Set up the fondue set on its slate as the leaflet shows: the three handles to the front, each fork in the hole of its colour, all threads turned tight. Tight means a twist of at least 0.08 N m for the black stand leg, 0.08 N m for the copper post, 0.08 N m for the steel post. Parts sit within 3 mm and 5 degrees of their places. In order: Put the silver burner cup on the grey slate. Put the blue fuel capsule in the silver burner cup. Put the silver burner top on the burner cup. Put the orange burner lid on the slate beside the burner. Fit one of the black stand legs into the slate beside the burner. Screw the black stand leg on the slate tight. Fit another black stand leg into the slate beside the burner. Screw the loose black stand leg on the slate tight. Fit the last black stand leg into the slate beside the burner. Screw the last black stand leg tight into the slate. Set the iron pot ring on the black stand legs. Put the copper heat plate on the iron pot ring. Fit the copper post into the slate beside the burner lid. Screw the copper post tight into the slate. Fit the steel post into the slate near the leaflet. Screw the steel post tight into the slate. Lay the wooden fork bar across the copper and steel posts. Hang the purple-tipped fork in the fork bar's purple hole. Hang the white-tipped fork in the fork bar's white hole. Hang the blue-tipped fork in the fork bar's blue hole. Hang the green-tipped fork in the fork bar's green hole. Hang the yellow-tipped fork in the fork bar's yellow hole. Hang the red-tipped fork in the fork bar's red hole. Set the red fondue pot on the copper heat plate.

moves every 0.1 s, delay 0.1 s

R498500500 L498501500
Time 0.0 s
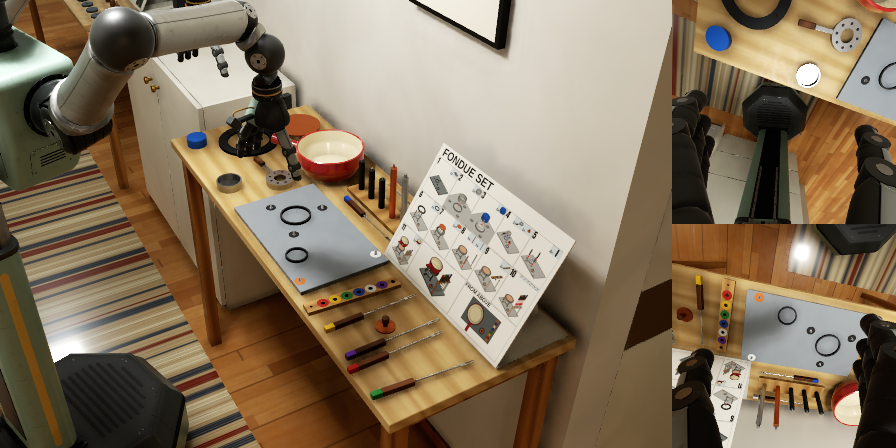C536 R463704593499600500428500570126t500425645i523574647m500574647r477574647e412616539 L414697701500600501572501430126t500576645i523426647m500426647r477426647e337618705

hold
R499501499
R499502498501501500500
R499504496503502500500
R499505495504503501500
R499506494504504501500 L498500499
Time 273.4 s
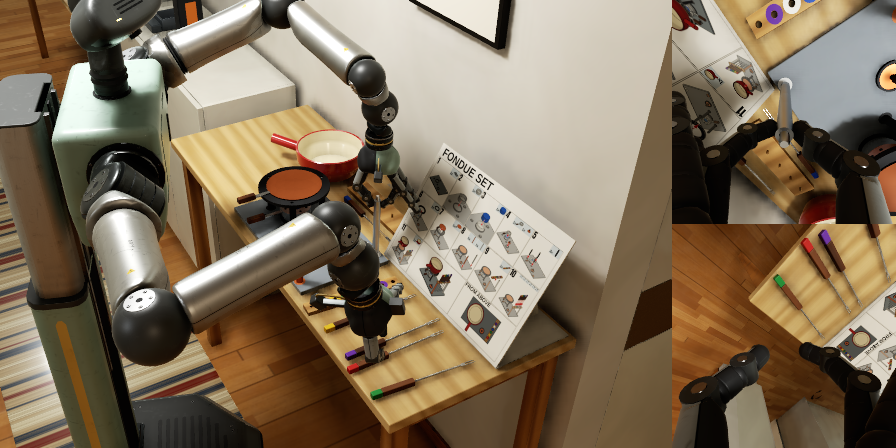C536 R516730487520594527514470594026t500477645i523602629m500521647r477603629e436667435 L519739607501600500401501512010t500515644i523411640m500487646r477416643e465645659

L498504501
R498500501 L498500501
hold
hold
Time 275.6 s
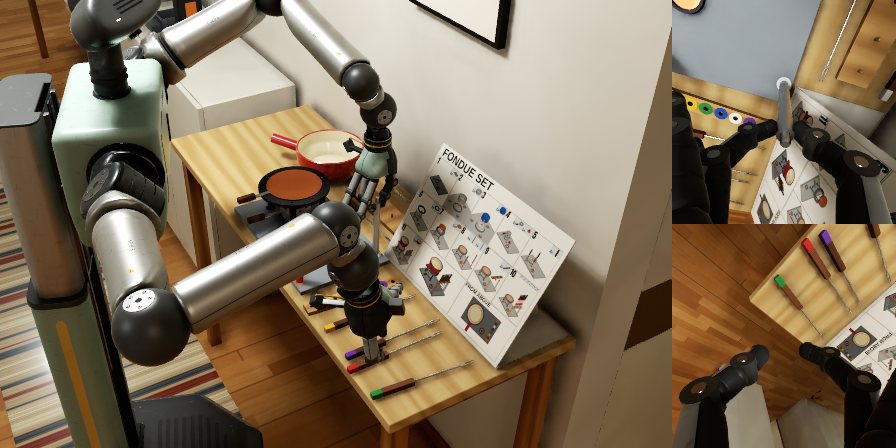C536 R515730487520594527514470594026t500477645i523602629m500521647r477603629e436667435 L519740607501600500574499567010t500516645i523411640m500488646r477416643e462636654

L498500502500554500500e505504486
L498501502500554500500e505503486
L498501502501554499500e506503486
L498501502501554499500e506504486
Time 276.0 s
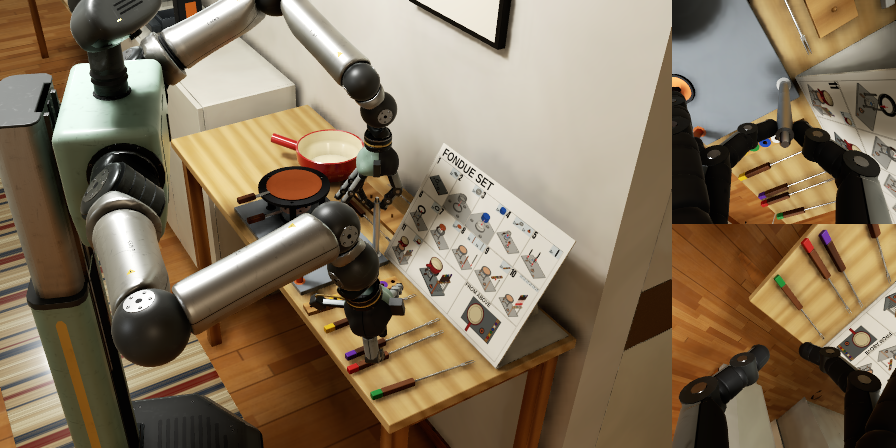C536 R515730487520594527514470594026t500477645i523602629m500521647r477603629e436667435 L519740607501600500598499482010t500516644i523411640m500487646r477416643e462636654

L499501502501555500500e505504486
L499500502500555500500e505503485
L499501501500556500500e505504486
L499501501501555499500e505502484
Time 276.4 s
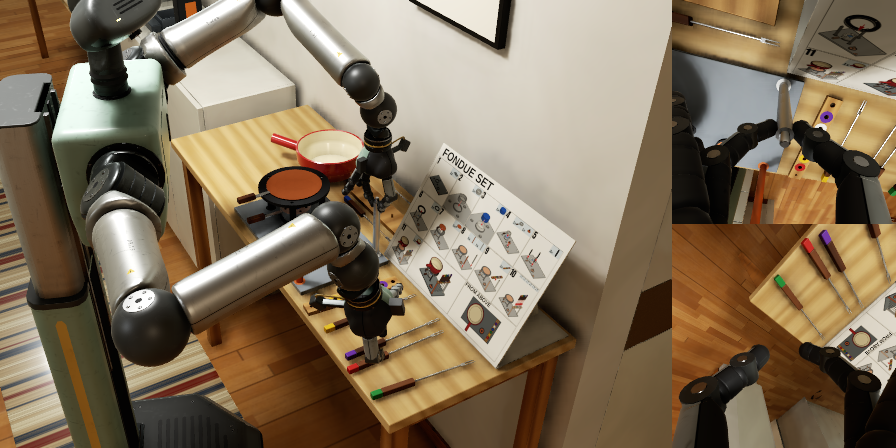C536 R515730487520594527514470594026t500477645i523602629m500521647r477603629e436667435 L519740608501600500555500416011t500515644i523411640m500487646r477416643e462636654

L499500501501554499500e506503485
L499501501501554500500e506505486
L499501501500553500500e505503485
L499500501500543500500
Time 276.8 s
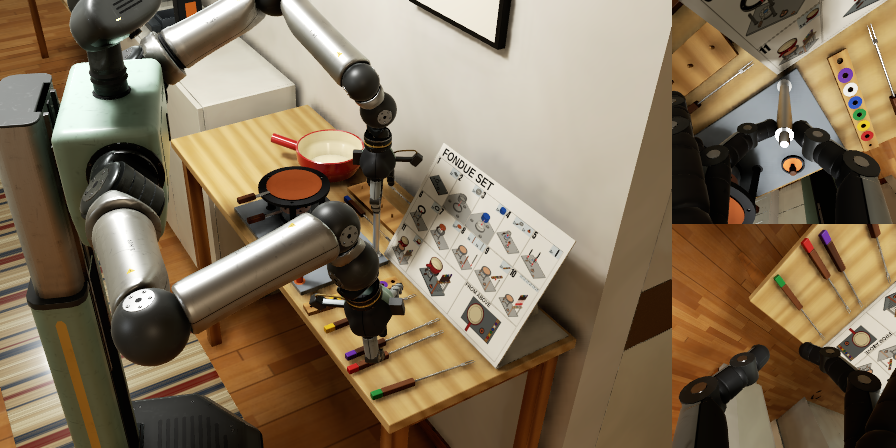C536 R515730487520594527514470594026t500477645i523602629m500521647r477603629e436667435 L519740608501600501475501403010t500515644i523411640m500487646r477416643e462636653

L499501501500532500500
L499501501500516500500
L499500501500505500500
hold
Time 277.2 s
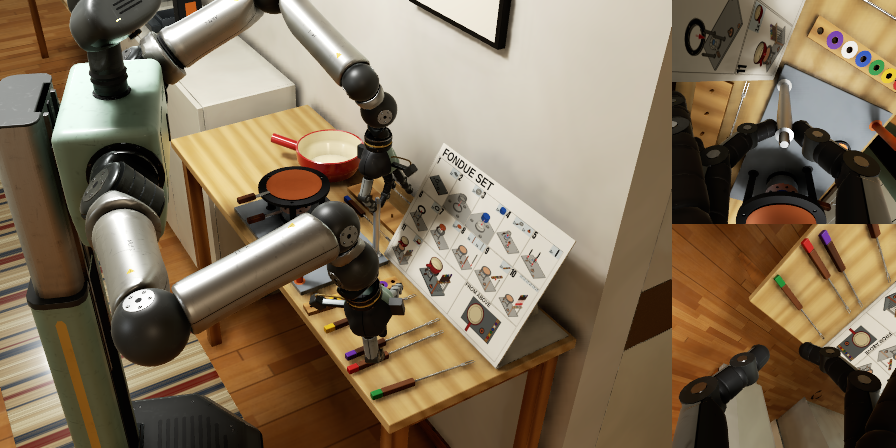C536 R515730487520594527514470594026t500477645i523602629m500521647r477603629e436667435 L519740608501600500434501425010t500515644i523411640m500487646r477416643e461634652

hold
Lt500491497m500513495r500496498
L499500501500498500500t500497499m500504499r500499499
L499500502500488500500t500501500m500499500r500501500
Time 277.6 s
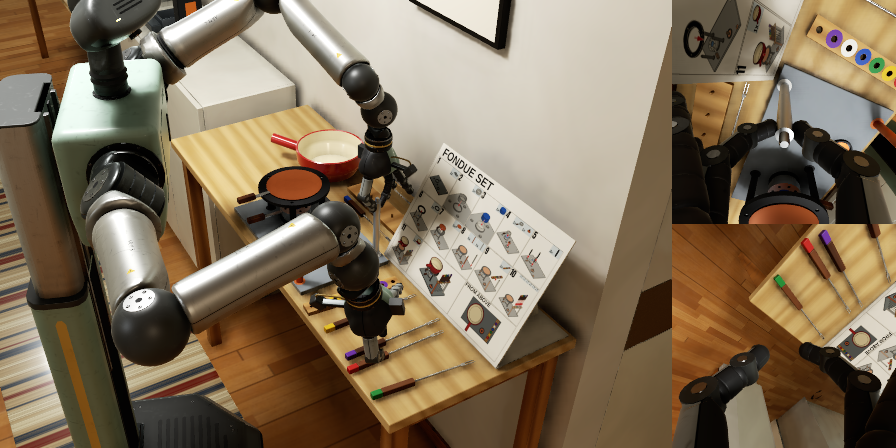C536 R515730487520594527514470594026t500477645i523602629m500521647r477603629e436667435 L519740608501600500433501426011t500515644i523411640m500487646r477415642e461634652

L499500502500476501500r500501501
L499500502499462501500t500501500r500503502
L499501502499451501500t500501500m500499500
L498501503500447501500t500503500i500497498m500497500r500497498
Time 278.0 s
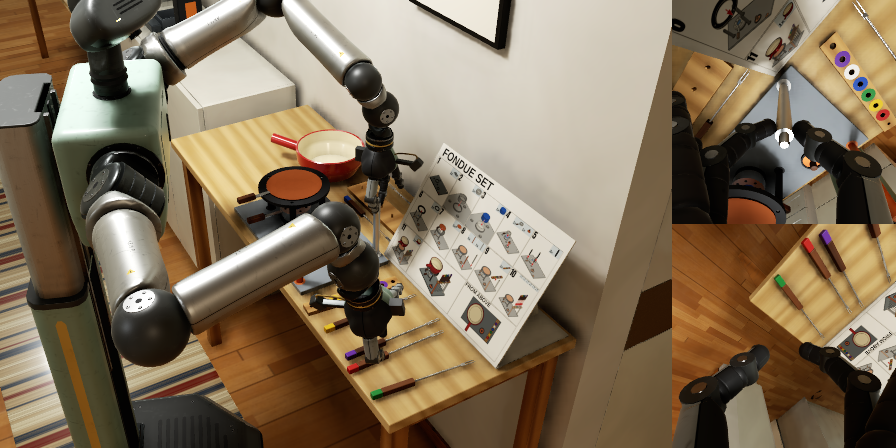C536 R515730487520594527514470594026t500477645i523602629m500521647r477603629e436667435 L519740607500600500461500408014t500517645i523411640m500485647r477416643e462636653

L497501503501445500500
L497501501501446500500
L498501501500446500500i500497498r500494496
L498501502500446500500i500494496r500490493
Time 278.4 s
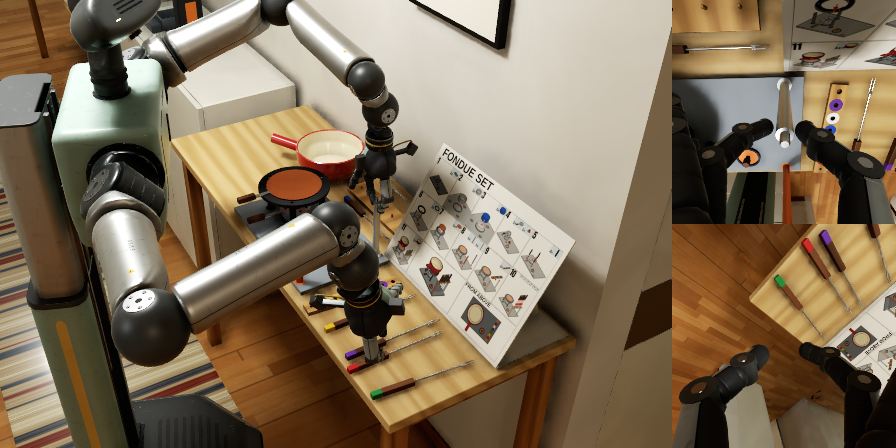C536 R515730487520594527514470594026t500477645i523602629m500521647r477603629e436667435 L519740608500600500540500409019t500520645i523409639m500483647r477414641e464643657

L498501501500446500500r500489492e507508487
L498501501500447500500m500499500r500490492e506503484
L498500501500446500500i500496497r500493494e505499483
L498501501500446501500i500496497r500495496
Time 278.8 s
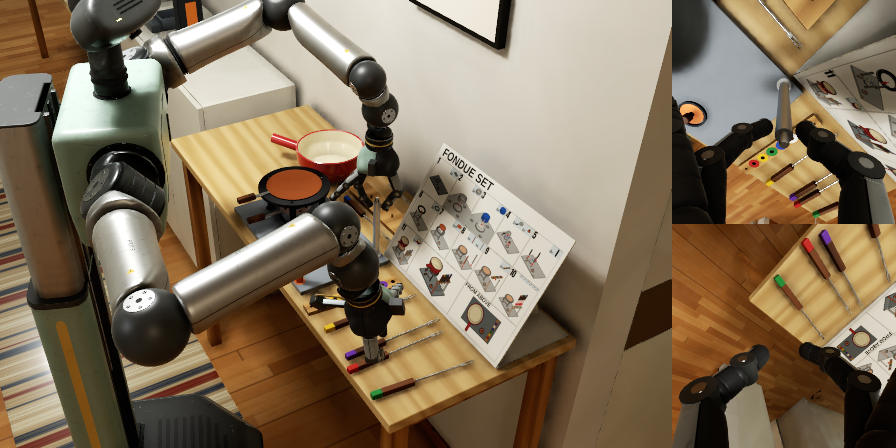C536 R516730487520594527514470594026t500477645i523602629m500521647r477603629e436667435 L519740608500600500594500466020t500520645i523406636m500482647r477403634e465646659

L498501501500445501500i500496497e506502483
L498501501500445500500i500496496r500498498e506502483
L499499501501446500500i500496496e504499484
L498501501500445500500e506502483
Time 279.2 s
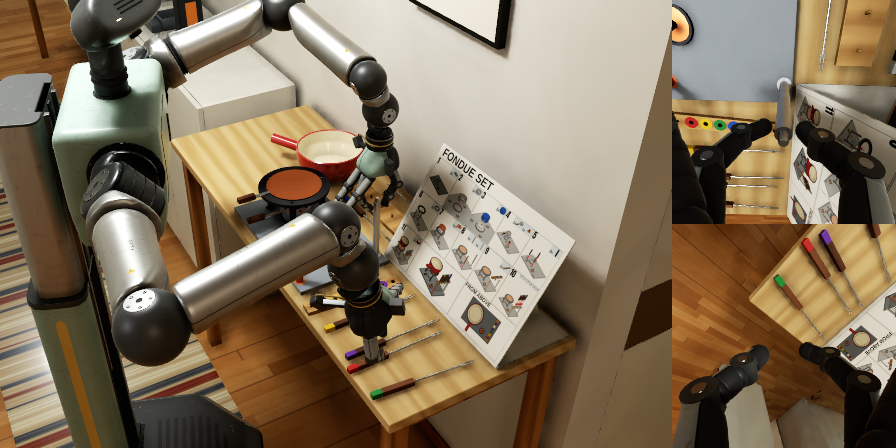C536 R515730487520594527514470594026t500477645i523602629m500521647r477603629e436667435 L519740607500600500584500554021t500520645i523402633m500481647r477398630e465646659

L499501501500446500500r500497497e505501484
L498501501500446500500e505500483
L499500502500446500500r500496496e506503484
L498500501500445500500i500496497e506503484
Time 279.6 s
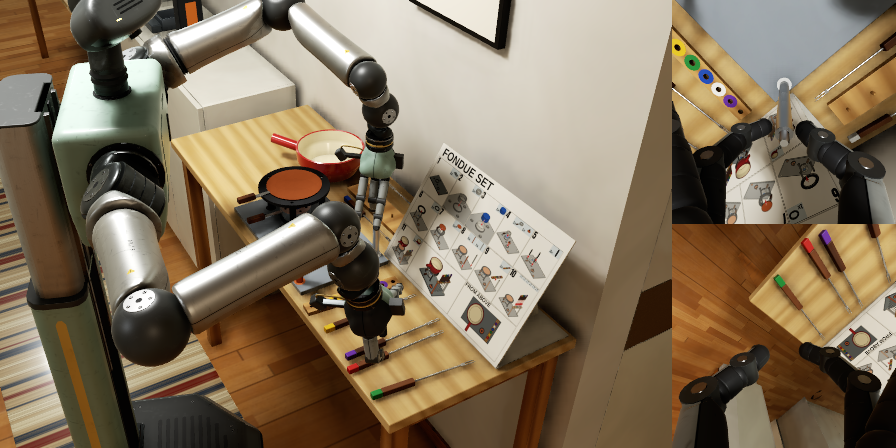C536 R515730487520594527514470594026t500477645i523602629m500521647r477603629e436667435 L519740607500600500518500598021t500520645i523403634m500481647r477400631e465646659

L498501502500445500500r500496496e506503484
L499501502500446500500r500496496e505500483
L499501502500446500500i500496496e505502485
L498501501500446500500e506503484
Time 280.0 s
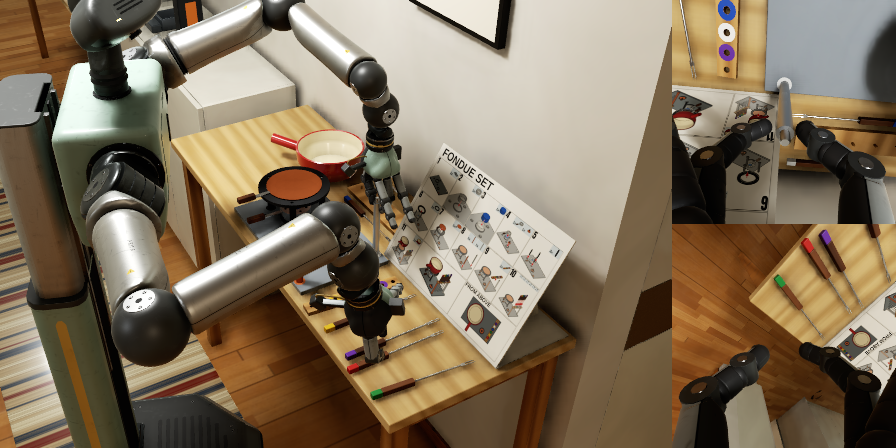C536 R515730487520594527514470594026t500477645i523602629m500521647r477603629e436667435 L520740608500600500441500580021t500520645i523401632m500481647r477400632e465646658

L498501501500447500500i500496497e506504485
L498501502500457500500e505501484
L498501502500469500500
L498500502500483500500i500499499e505500484
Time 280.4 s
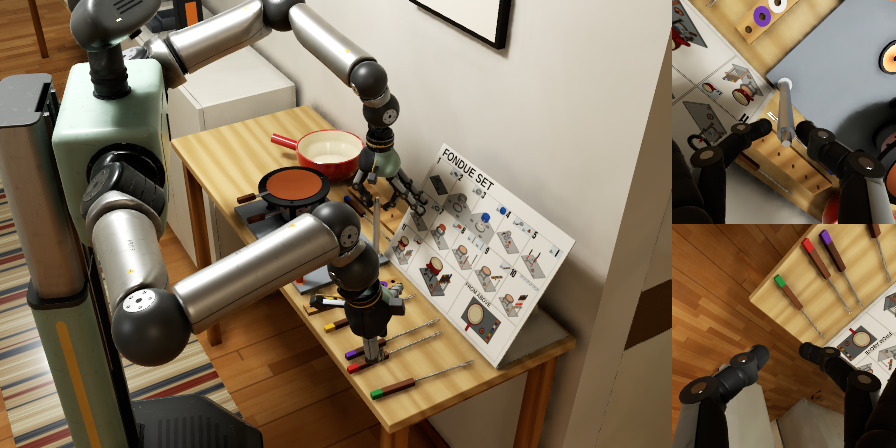C536 R515730487520594527514470594026t500477645i523602629m500521647r477603629e436667435 L520740608500600500403500523021t500520645i523398630m500481647r477400632e465646659

hold
hold
hold
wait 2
L498501500
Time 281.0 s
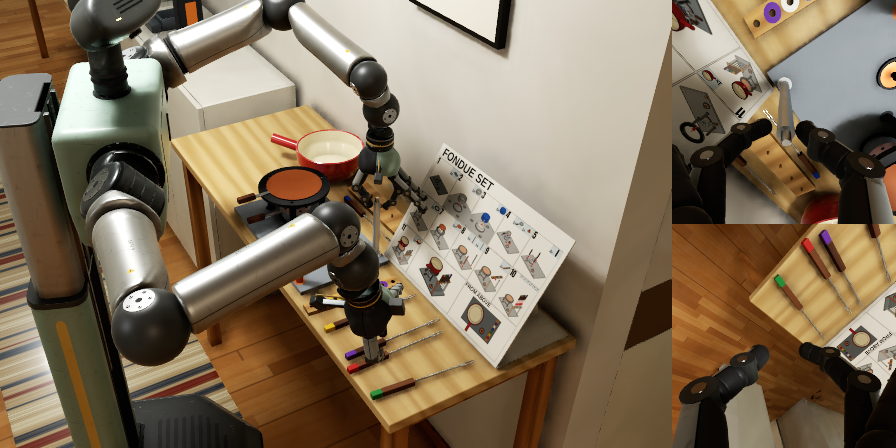C536 R515730487520594527514470594026t500477645i523602629m500521647r477603629e436667435 L520740608500600500401500514021t500520645i523398629m500481647r477400632e465646658

hold
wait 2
L498501502t500497500m500504500r500497497
L498501503499500500500t500495500m500505500
Lm500505500
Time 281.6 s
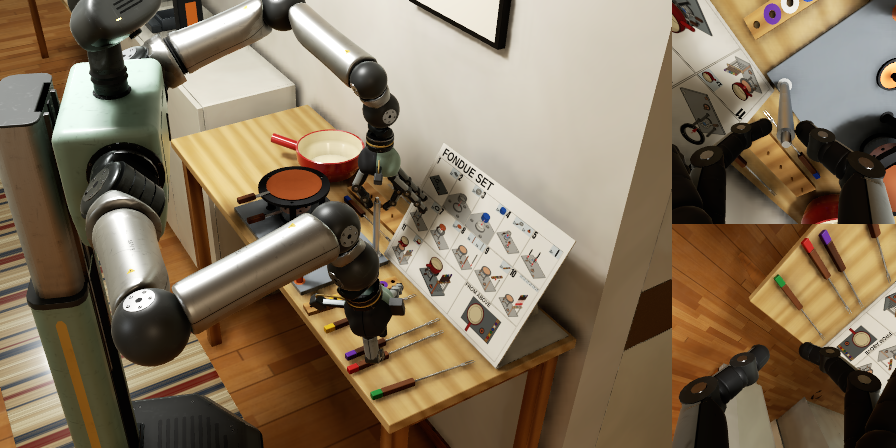C536 R515730487520594527514470594026t500477645i523602629m500521647r477603629e436667435 L520740607500600500401500514020t500520645i523398629m500482647r477400632e465646658

L498501502500502500500t500498500m500503499r500497497
L499501501500511500500t500494497i500503503m500510495r500499499
L499501501500523500500t500488495i500506505m500519491r500502501
L499500501500537499500t500486494i500506505m500521490r500505504
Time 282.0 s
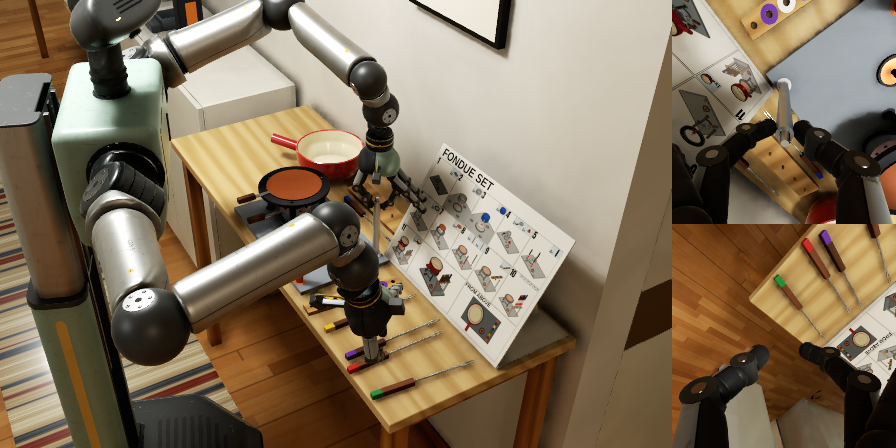C536 R515730487520594527514470594026t500477645i523602629m500521647r477603629e436667435 L519740608500600500402500517014t500517645i523398629m500486646r477401632e465646659

L498500501500549499500t500485493i500506505m500521490r500505504e501488479
L498500501499553499500t500484493i500506505m500522489r500504503
L498499501500554500500t500483493i500506505m500523489r500503502
L498499501500554500500i500506504e501489475
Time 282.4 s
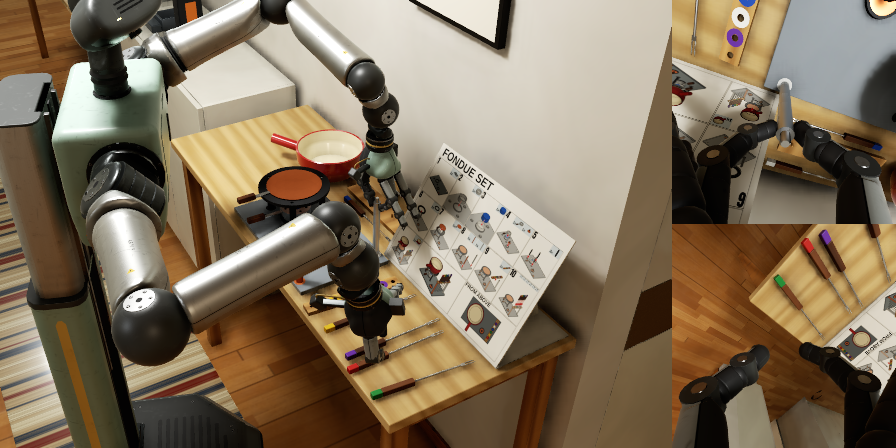C536 R516730487520594527514470594026t500477645i523602629m500521647r477603629e436667435 L520740608500600500429500570010t500516644i523404635m500488645r477408638e464641657

L498500501500554499500r500502501
L498500501499554499500t500484493i500503502m500523489r500502501e502496482
L497500502500554500500t500485493i500504503m500522489r500503502e505503486
L498500502500555500500t500486494i500505503m500521490r500504502
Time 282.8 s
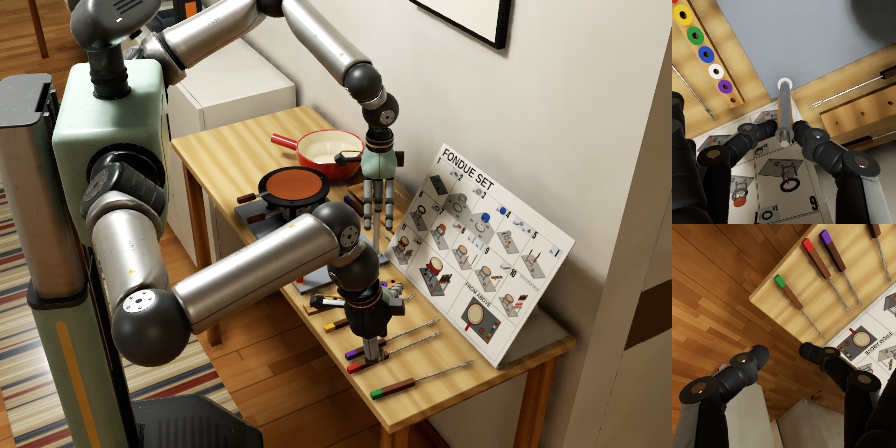C536 R515730487520594527514470594026t500477645i523602629m500521647r477603629e436667435 L519740607500600499512501599010t500515644i523411640m500488646r477411640e462636653

L498500502500555499500i500502501r500504502e505502485
L497500502500555499500i500499499m500520490r500502501e505505488
L498500503500554499500t500487494i500501500m500520491r500503502e505504487
L498500503500554500500r500503502e505502485
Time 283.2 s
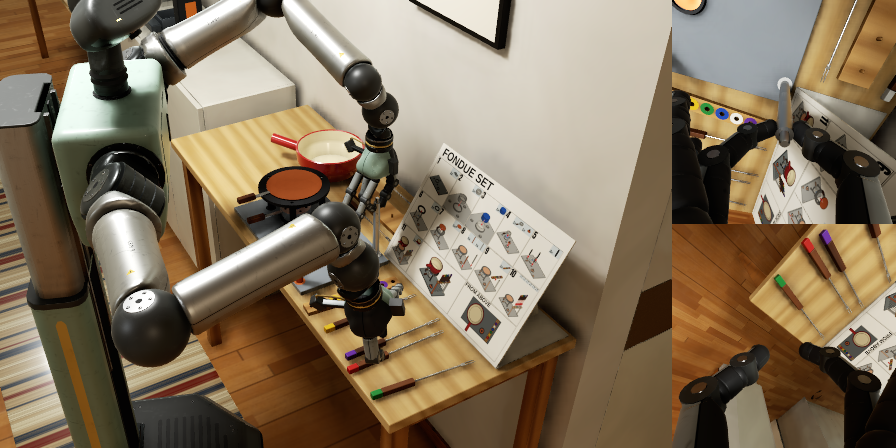C536 R515730487520594527514470594026t500477645i523602629m500521647r477603629e436667435 L519740607500600500574500567010t500515644i523415642m500487646r477416642e462637654

L498500503500554500500i500504502r500503501e506504486
L499500503500555499500i500504502r500500499e505503486
L499500503500555499500i500504502m500519491r500500499e504502486
L499500503500553499500r500503501e505504486
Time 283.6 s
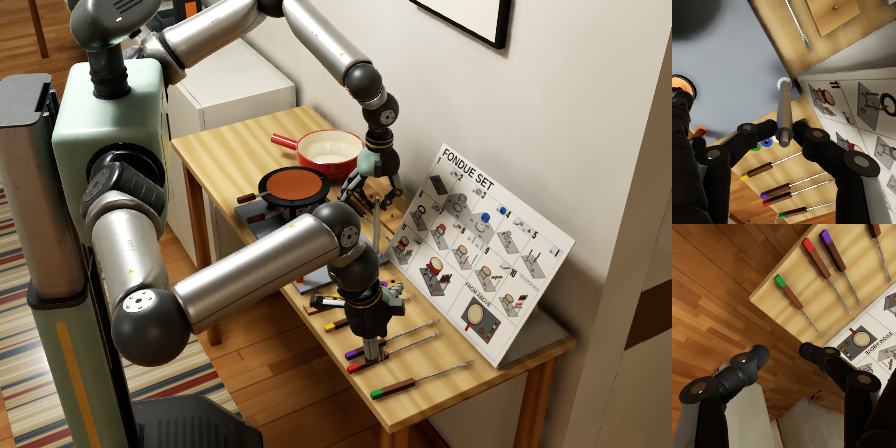C536 R516730487520594527514470594026t500477645i523602629m500521647r477603629e436667435 L519740607499600499598500481010t500515644i523417643m500487646r477419644e462636654

L499500503500555499500e505503485
L499500503500554499500i500502501r500504502e505502485
L500500503500555499500e506504486
L500500503500554499500e505503485
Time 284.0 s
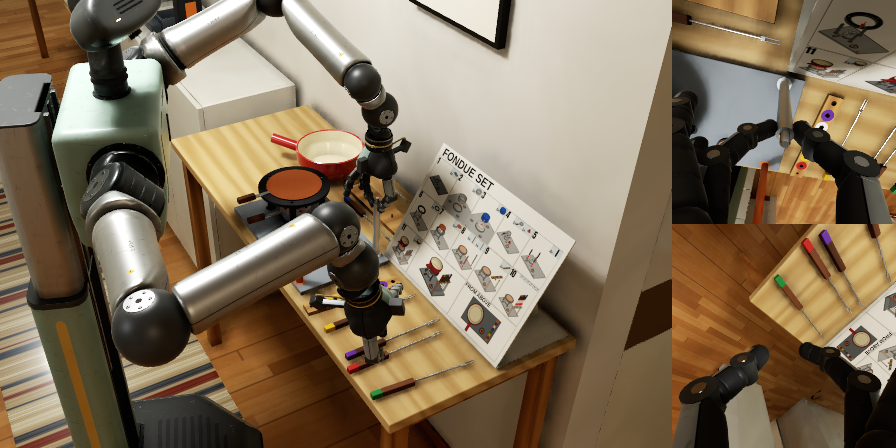C536 R515730487520594527514470594026t500477645i523602629m500521647r477603629e436667435 L519740608500600500554500416010t500515644i523420644m500488646r477421644e462636654

L500500503499554499500e505503485
L500500502500555500500e505504486
L500500502500552499500t500486494i500501500m500520491
L500500502499542499500
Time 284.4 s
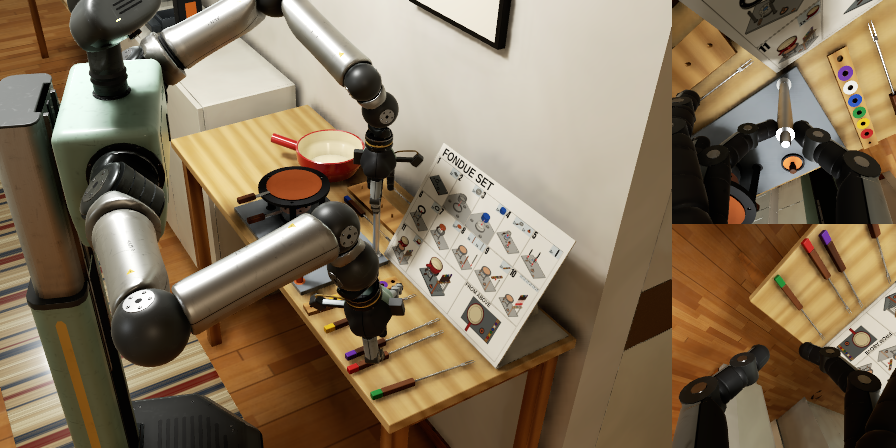C536 R515730487520594527514470594026t500477645i523602629m500521647r477603629e436667435 L519740608499600500475500403010t500516644i523421645m500488645r477422645e462637654

L500500501500530500500
L500500501500517500500
hold
hold
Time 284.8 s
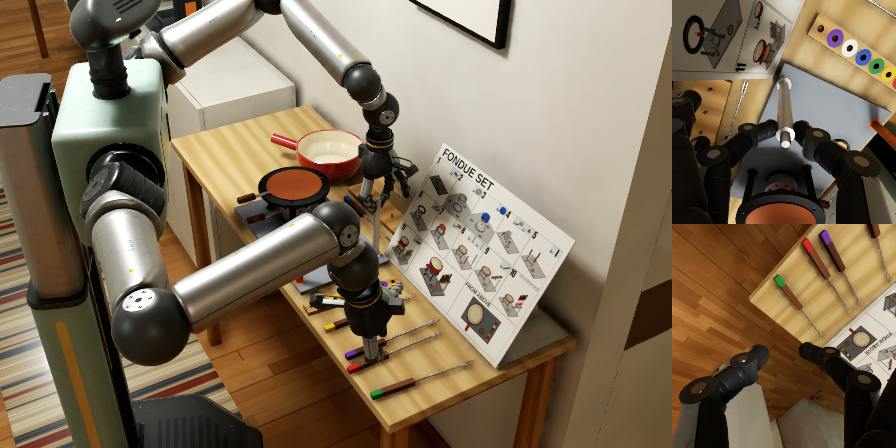C536 R515730487520594527514470594026t500477645i523602629m500521647r477603629e436667435 L519740608499600500434499425010t500516644i523422645m500488645r477422645e462634651

Lt500489496m500515494
L500499501500498499500t500496499m500505499
L500499501500488500500t500501500m500499500
L499499502500476500500
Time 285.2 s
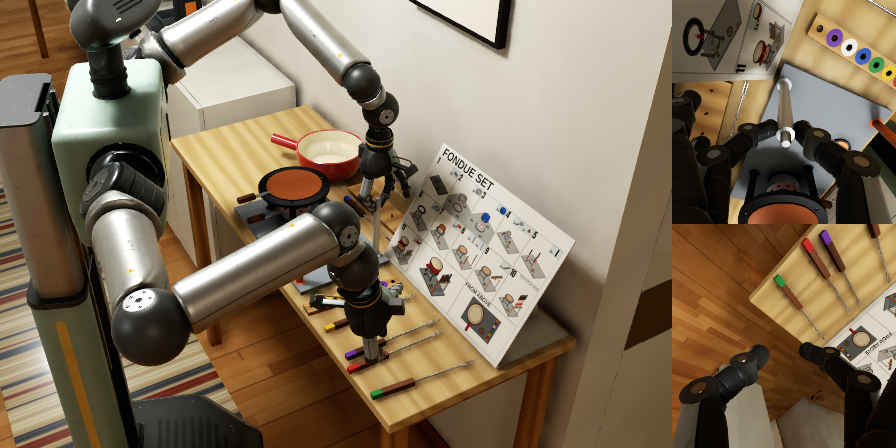C536 R515730487520594527514470594026t500477645i523602629m500521647r477603629e436667435 L519740608500600500434500425011t500516645i523422645m500488646r477422645e462634651

L499500502500460500500t500500499m500499499
L498501502500447500500t500500499
L497501502500442500500t500501499m500498500
L497501502500441501500
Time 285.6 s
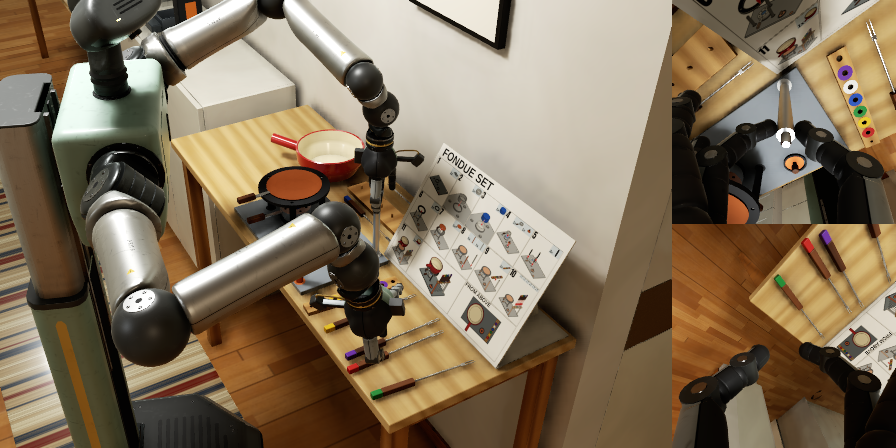C536 R515730487520594527514470594026t500477645i523602629m500521647r477603629e436667435 L519740608500600500494500400015t500518645i523422645m500486645r477422645e463638655

L498501501500442501500
L498501501500441500500
L498501501500441500500i500494497m500498500r500494497
L497501501500441501500t500500501i500487493r500486492e508512488
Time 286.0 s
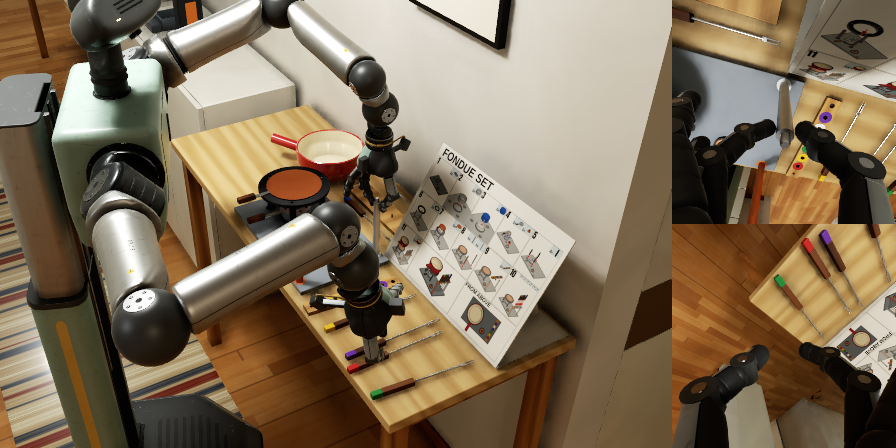C536 R516730487520594527514470594026t500477645i523602629m500521647r477603629e436667435 L519740608500600499573499432017t500519644i523422645m500485646r477422645e465645659

L498501501500441501500i500486492m500498501r500486492e507505484
L498501500501441501500t500501501i500487491m500498501r500487492e505500483
L498500500501441500500i500488491r500489492e506502483
L499500501500442500500i500491493r500491493e505500484
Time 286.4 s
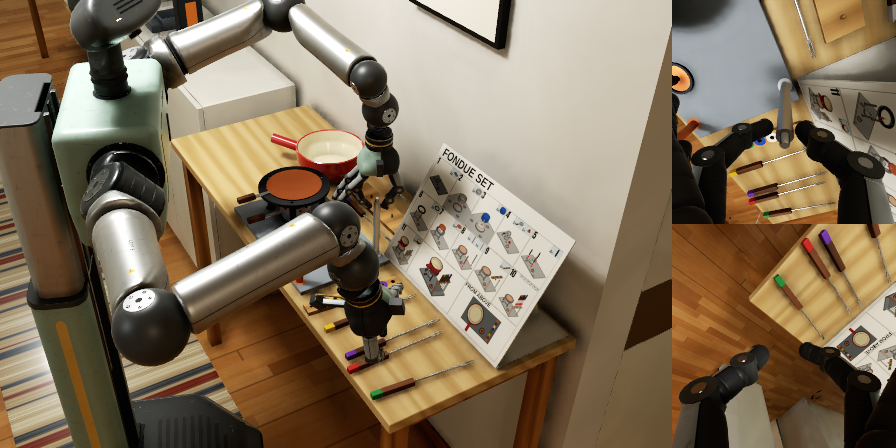C536 R515730487520594527514470594026t500477645i523602629m500521647r477603629e436667435 L519740608500600500599501514020t500520645i523407636m500482646r477407637e465647660

L499501502500442501500i500493495r500492494e506503484
L499501501500441501500e506501482
L498501501500441500500i500498498e505500484
L498500501500440500500e506502484
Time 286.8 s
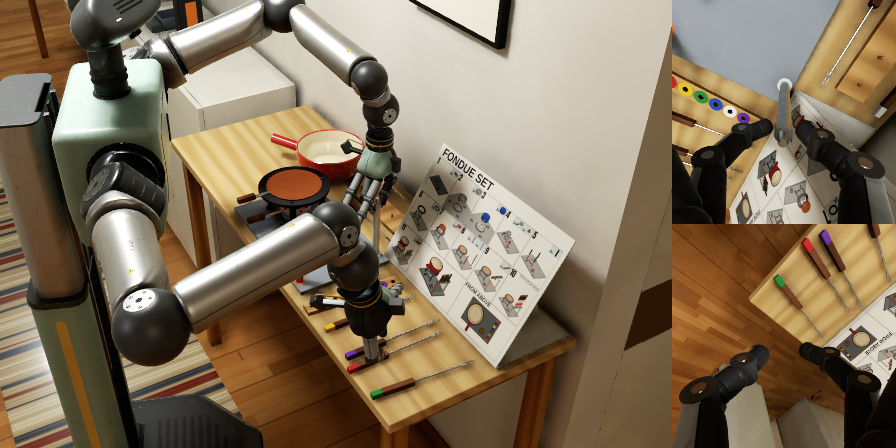C536 R516730487520594527514470594026t500477645i523602629m500521647r477603629e436667435 L519740608500600499553501585020t500520645i523398630m500482647r477397629e465648659

L499500501500440501500e505502485
L499501502500441501500e506503484
L499501502501442500500i500499500e505501484
L498501502501442500500e505501484
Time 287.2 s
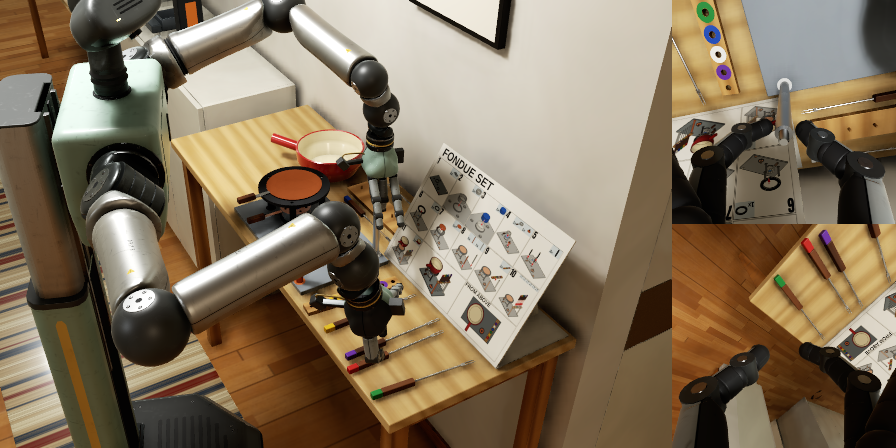C536 R515730487520594527514470594026t500477645i523602629m500521647r477603629e436667435 L520740608500600499467500594020t500520645i523398629m500482647r477398629e465648660

L498500501500442500500e505501484
L498500501500443500500e505502485
L499501502500454500500e505500484
L499501502500468500500
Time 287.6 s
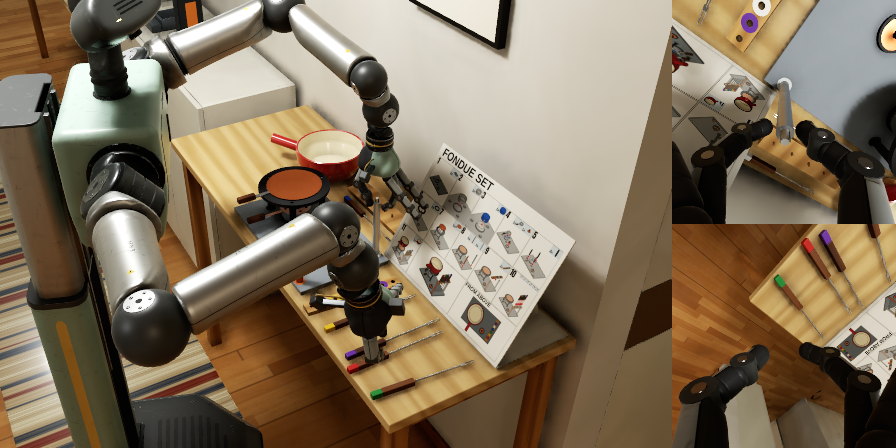C536 R515730487520594527514470594026t500477645i523602629m500521647r477603629e436667435 L520740608500600500408500538020t500520645i523397629m500482647r477398629e465647659

L498501501500483500500
hold
hold
L498500502
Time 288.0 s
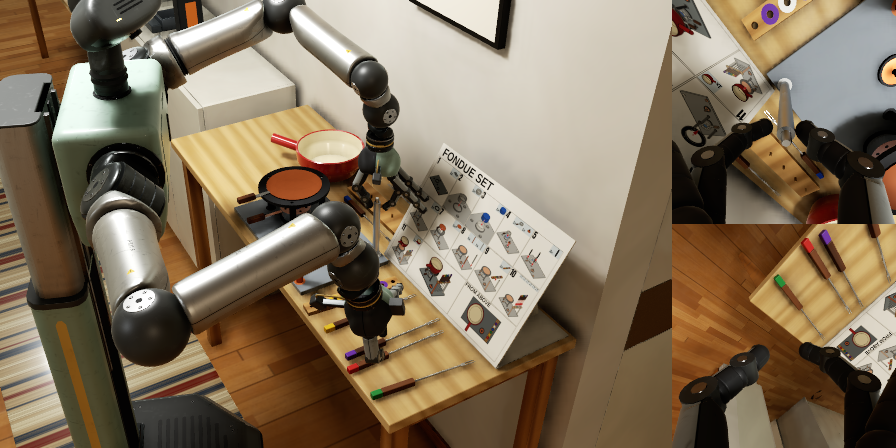C536 R515730487520594527514470594026t500477645i523602629m500521647r477603629e436667435 L520740608500600500402500518020t500520645i523397629m500482647r477398629e466648659

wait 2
L498502502t500496500m500503500
L498503501t500495500m500505500
L498502501t500499500m500501500
L498500501499502500500t500495498i500501501m500508497r500501501
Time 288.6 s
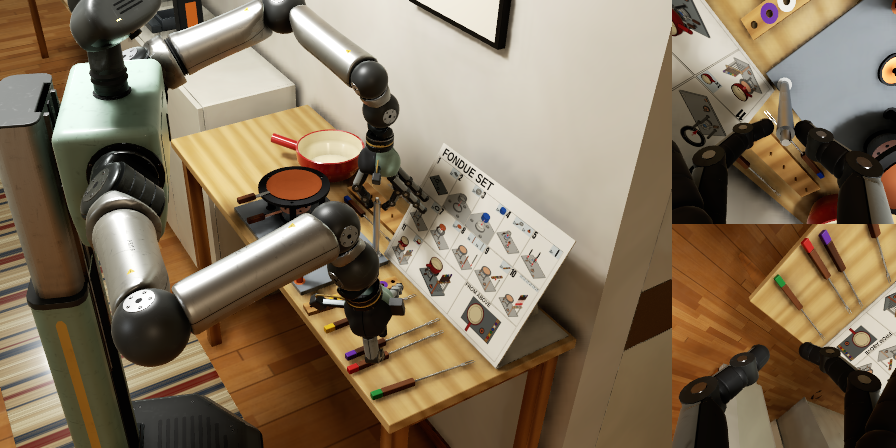C536 R515730487520594527514470594026t500477645i523602629m500521647r477603629e436667435 L520740608500600500402500518018t500519645i523397629m500483647r477398629e466648660

L498500501499511500500t500490496i500504503m500515494r500504503
L499500501500523500500t500484493i500507506m500522489r500507506
L499500501500539500500t500484493m500523489r500507505e503490478
L498500501500552499500t500483493i500506505m500523489r500506505
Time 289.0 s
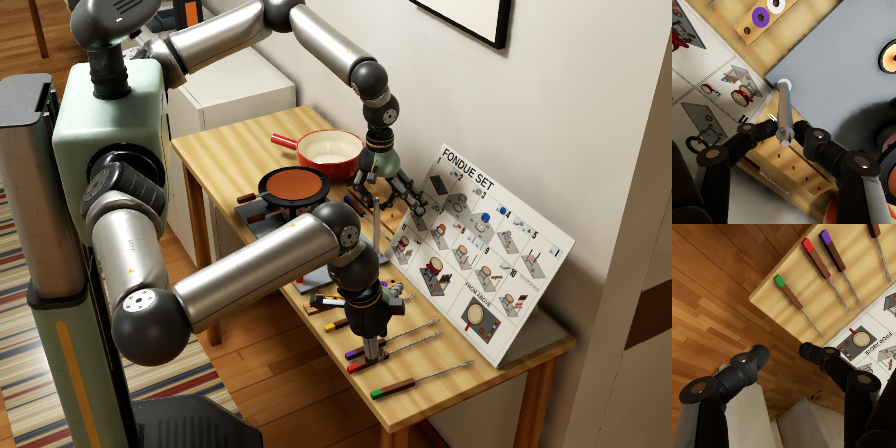C536 R516730487520594527514470594026t500477645i523602629m500521647r477603629e436667435 L520740608499600499406500535011t500516644i523401632m500487646r477401632e465647659

L498500501500557499500t500484493i500506505m500522489r500506505
L498500501499558499500i500507505r500507504e501486476
L498500501499559499500t500485494m500522490r500506504
L498500501500558499500m500521490r500505503
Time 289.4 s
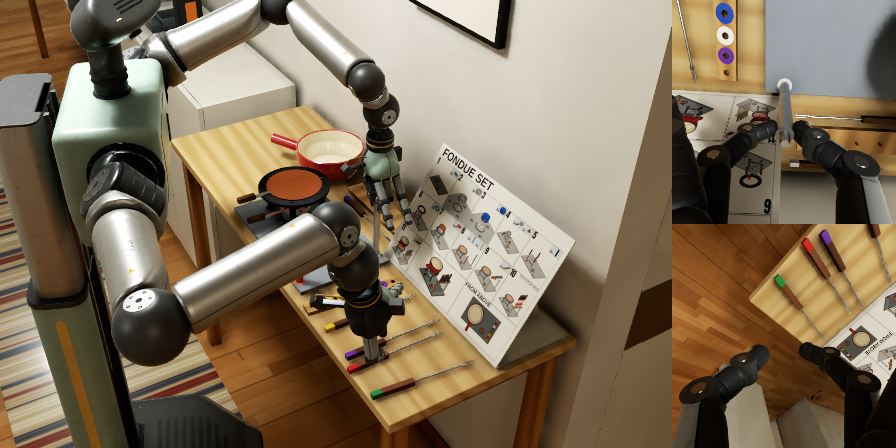C536 R515730487520594527514470594026t500477645i523602629m500521647r477603629e436667435 L520740607500600499452500588010t500515644i523406637m500488645r477407637e464641656

L498500501500558499500t500486494r500507504
L498500502500559499500m500520490r500505503e499488474
L498500502500559499500
L498500502500557499500t500487494m500519491r500503501
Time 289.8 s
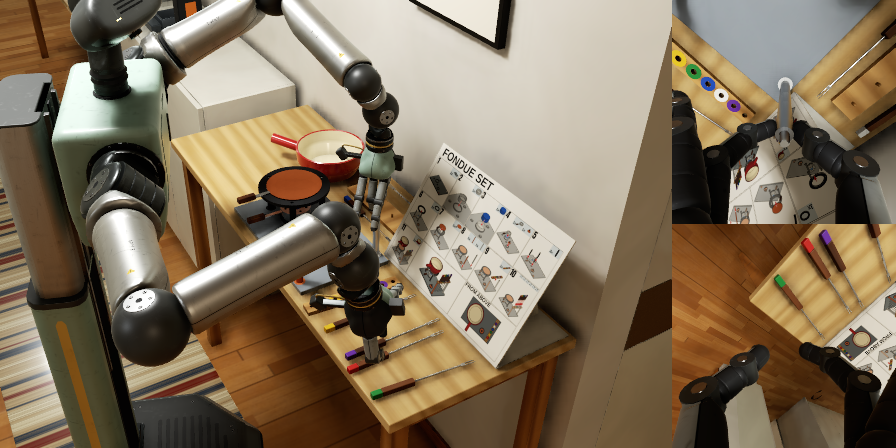C536 R515730487520594527514470594026t500477645i523602629m500521647r477603629e436667435 L519740607500600499548501588010t500515644i523414642m500487646r477416643e462634652

L498500502500557500500t500487495e502495478
L498500503500557500500t500488495r500502501e504501484
L498500503500556499500r500503501e504503486
L499500503500556499500e504503486
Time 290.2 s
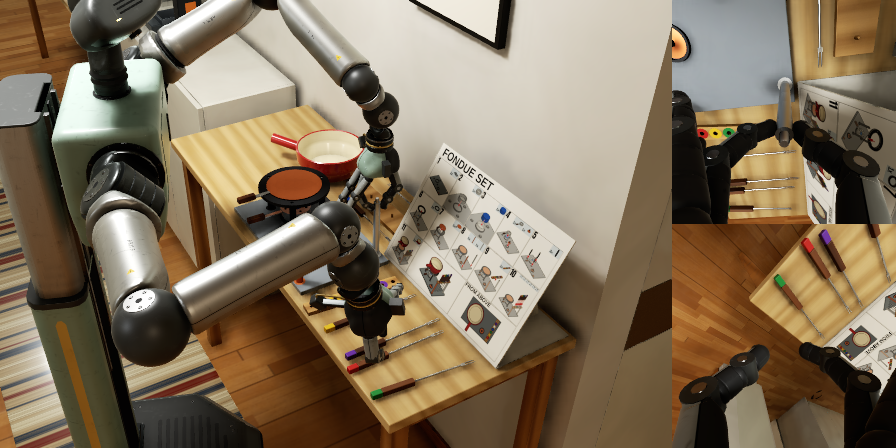C536 R516730487520594527514470594026t500477645i523602629m500521647r477603629e436667435 L519740607499600499598501522010t500515644i523414642m500487646r477419644e460631648

L499500503500555499500e505504487
L499500503500556499500m500518492r500501501e505505488
L499500503499556499500e505505487
L500500503499556499500e505503486
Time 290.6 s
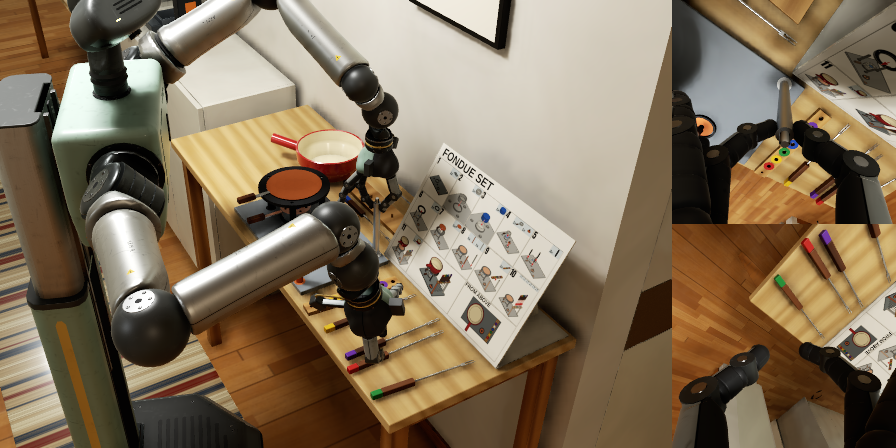C536 R515730487520594527514470594026t500477645i523602629m500521647r477603629e436667435 L519741608500600500581500442010t500515644i523414642m500487646r477422645e460630648

L500500503500555499500e505504486
L500500502500555499500e506506487
L500500502500556499500e506506488
L500500502500556499500e505503485
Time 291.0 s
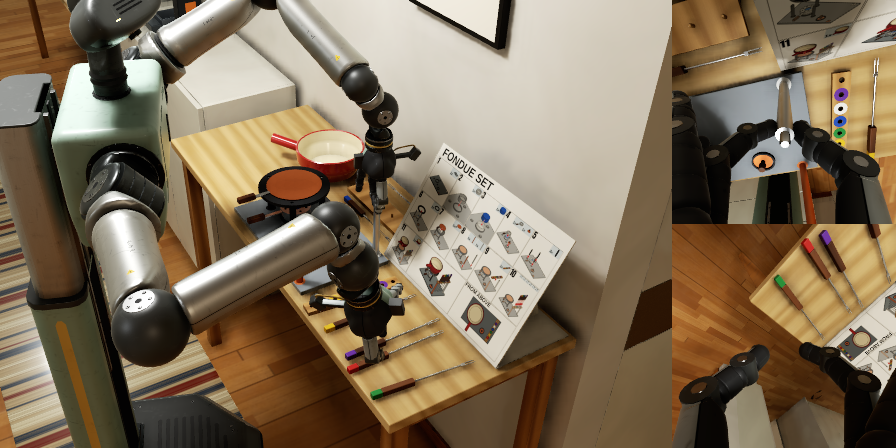C536 R515730487520594527514470594026t500477645i523602629m500521647r477603629e436667435 L519741608499600499511499401010t500515644i523414642m500487646r477422645e460630648

L500500502500551499500
L500500502499539499500e505505487
L500500502499524499500e507510493
L500500502500512500500
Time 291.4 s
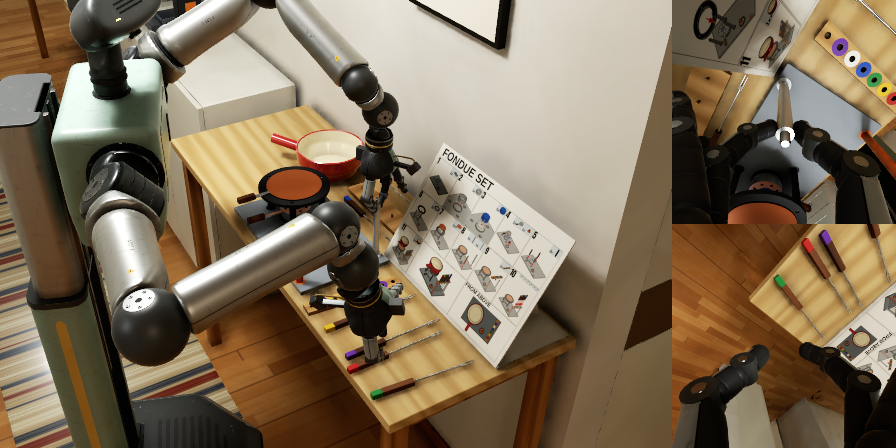C536 R515730487520594527514470594026t500477645i523602629m500521647r477603629e436667435 L519741608499600500442499418010t500515644i523414642m500487646r477422645e460630647

L500500501500503500500
hold
hold
Lt500493497i500499499m500509496
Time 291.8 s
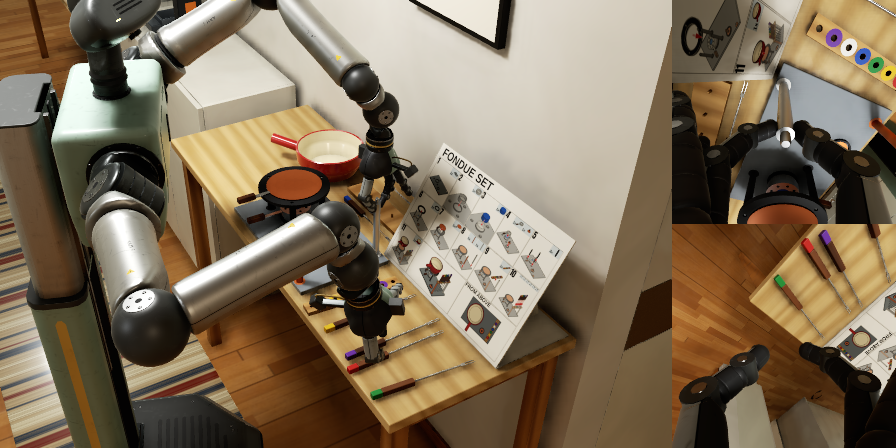C536 R515730487520594527514470594026t500477645i523602629m500521647r477603629e436667435 L519741608499600499434499425010t500516645i523414642m500488646r477422645e460631648

L500499501500497499500t500499500i500499500m500501500
L500499501500488500500t500501500m500499500e508512495
L499499501500476500500e511519501
L498501502500460500500t500500499m500499499e513525504
